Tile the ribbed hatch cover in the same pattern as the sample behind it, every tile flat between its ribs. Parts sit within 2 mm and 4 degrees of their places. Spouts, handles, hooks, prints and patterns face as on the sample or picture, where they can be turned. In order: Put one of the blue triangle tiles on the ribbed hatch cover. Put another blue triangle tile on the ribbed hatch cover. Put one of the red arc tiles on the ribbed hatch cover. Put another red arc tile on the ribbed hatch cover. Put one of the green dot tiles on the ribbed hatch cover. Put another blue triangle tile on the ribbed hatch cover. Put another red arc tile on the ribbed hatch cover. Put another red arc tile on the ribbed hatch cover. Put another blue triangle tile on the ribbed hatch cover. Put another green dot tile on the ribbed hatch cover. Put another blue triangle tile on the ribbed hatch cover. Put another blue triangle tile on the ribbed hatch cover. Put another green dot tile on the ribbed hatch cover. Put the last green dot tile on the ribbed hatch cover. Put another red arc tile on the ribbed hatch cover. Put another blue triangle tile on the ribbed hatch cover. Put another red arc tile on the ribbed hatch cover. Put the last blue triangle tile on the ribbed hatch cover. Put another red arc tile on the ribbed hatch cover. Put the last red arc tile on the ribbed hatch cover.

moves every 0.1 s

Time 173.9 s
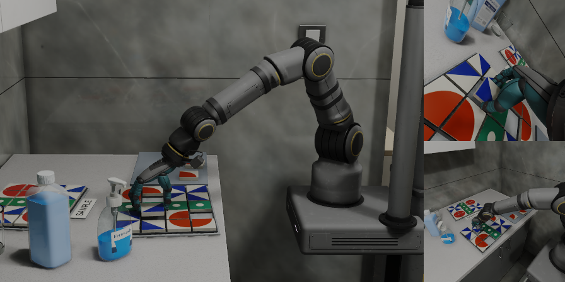C516 R469636591500600501401500489046t512510605i518569606m503569605e559556627

hold
R500500499
hold
hold
R500502501
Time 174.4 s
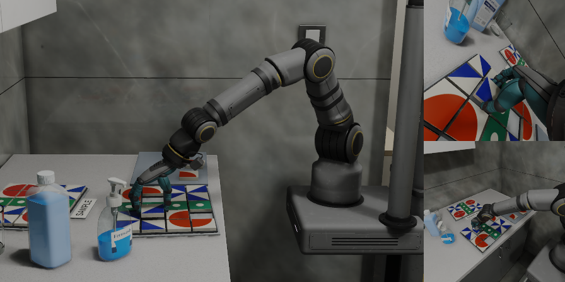C516 R469636590500600501400500490046t512510605i518569606m503569605e560557626

R501504501
R501506501
R501505501
Rt501511499m500496500
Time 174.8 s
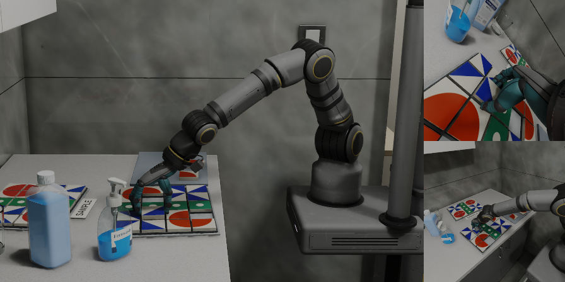C516 R469637590500600500400500490046t512510605i518569606m503569605e560557625

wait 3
R500501502
hold
hold
Rt501508499i500494499m500497499
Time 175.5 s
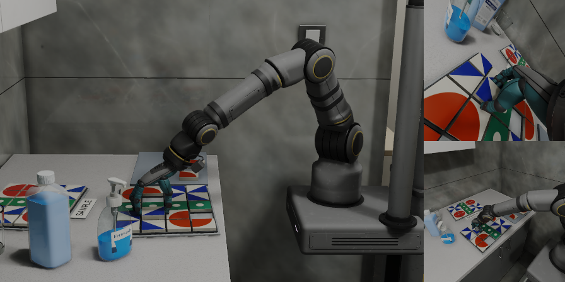C516 R470637590500600500400500490047t512510605i518569606m503569605e560557625

Rt500503500i500498500m500499500
Rt500499500i500501500m500501500
Rt500499500i500502500m500502500
Rt500498500i500502500m500502500
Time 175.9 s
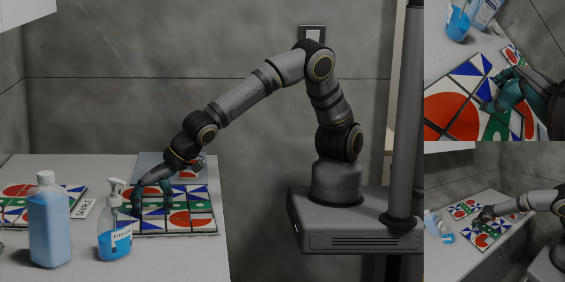C516 R470637590500600500400500490049t512508605i518570605m503570605e560557626

Rt500498500i500503500m500503500
R499501501t500494500i500506500m500506500
Ri500506500m500507500
Ri500506500m500506500
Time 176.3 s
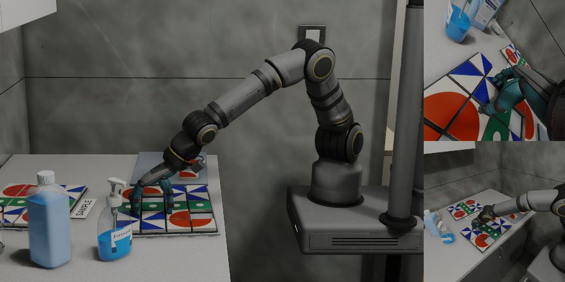C516 R470637590500600500400500490060t512503605i518576606m503575605e560557625

Rt500499500m500505500
hold
Ri500499500
Rt501501500i500497500
Rm501501501
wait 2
Rm500500501
R500500501
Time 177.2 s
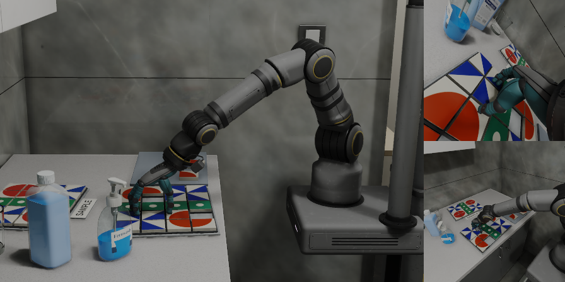C516 R469637590500600500400500490061t513503605i518575606m504577605e560557625

R501493505
R503485513m500499500
R506479529499502500500
R509478547499503500500m500498500
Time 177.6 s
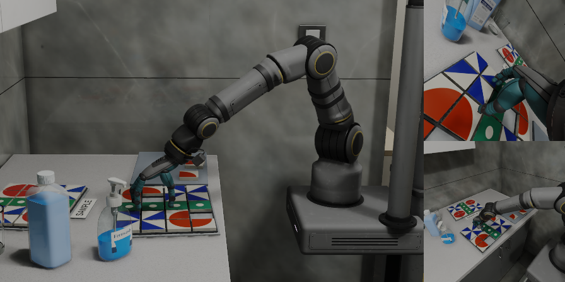C516 R470634593500600500400500491060t513503605i518575606m504577606e561555628

R513483562500504500500m500499500
R515488572500504499500
R517493576500504499500
R517497579500505499500
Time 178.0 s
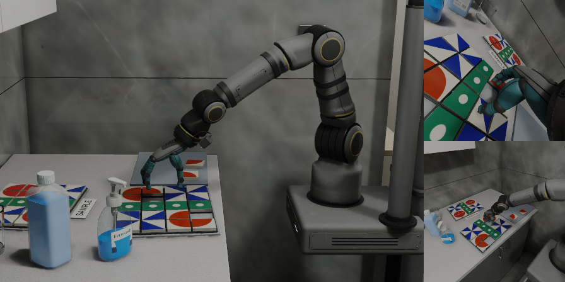C516 R475630615500600500400500495060t513503605i518575606m504576606e568550639

R517499579500505500500
R517500579500505500500
R517500579500505500500
R518500579500505499500
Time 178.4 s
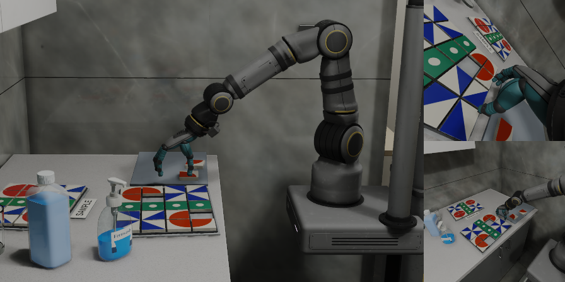C516 R479630636500600500400500500060t513503605i518575606m504576606e574547649

R517500579500505499500
R517501579501505499500
R517503579501505500500e513501519
R517506579501504500500
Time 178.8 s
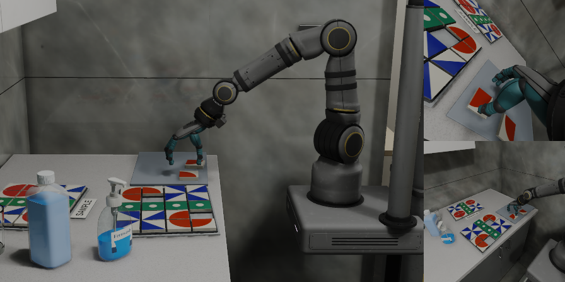C516 R485630662500600500400500505060t513503605i518575606m504576606e580547656

R516509576500504500500
R515511571500504499500
R512512557
R508510541501502500500
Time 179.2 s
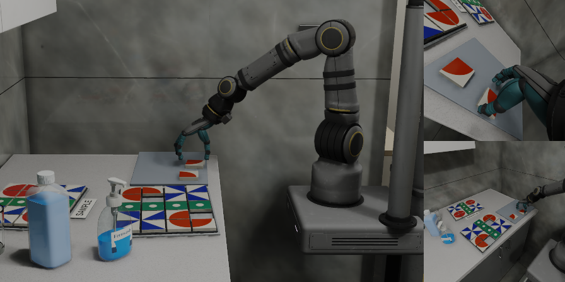C516 R490633682501600499400501509060t513503605i518575606m504576606e579547658

R503506524
R501503512501501501500
hold
hold
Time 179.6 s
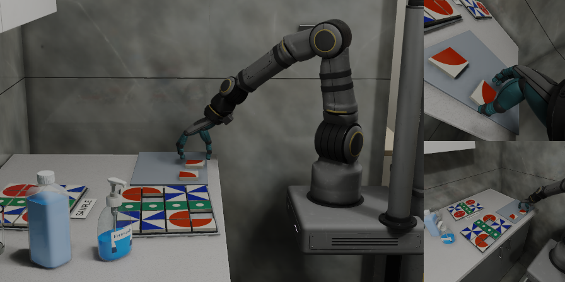C516 R490634686500600500400500510060t513503605i518575606m504576606e575547654

hold
hold
R499507500
R499513500
R499516501
